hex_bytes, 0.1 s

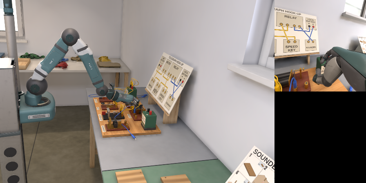R 21 607 1465, 47 72 51, 86 -26 -43, 11, tips 18 28 106, 18 66 108, 6 43 74. Base. Camera 755, 2 33 94, 100 -7 0

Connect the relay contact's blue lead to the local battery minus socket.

77E8237D082F70373BE1F800800800800800800800800800800800800
